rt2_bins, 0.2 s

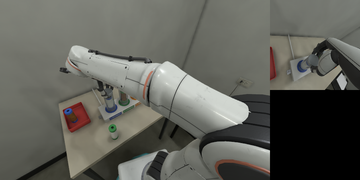R 496 167 199, 1 0 -100, 89 -46 1, 50, tips 13 30 176, 35 102 178, 8 102 177, -15 61 79, -31 60 72. Camera 20 133 609, 72 -21 -67, -28 -96 0

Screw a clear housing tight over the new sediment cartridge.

0 128 128 129 128 129 128 187 115 100 137 130 142 131 128 140 132 128 128 128 128 128 128
